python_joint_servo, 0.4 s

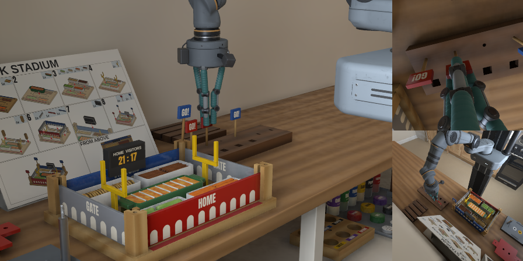R joints 22 -23 58 82 -13 46 -42, 641 -58 97, -1 -1 -100, 52 -86 0, 13. Torso joints 911. Base. Camera -331 953 456, 68 -68 -27, -71 -71 0
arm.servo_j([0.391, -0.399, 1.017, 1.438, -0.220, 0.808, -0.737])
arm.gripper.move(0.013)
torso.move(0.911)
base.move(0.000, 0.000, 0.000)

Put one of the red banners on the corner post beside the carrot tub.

arm.servo_j([0.390, -0.401, 0.925, 1.465, -0.241, 0.884, -0.757])
arm.gripper.move(0.009)
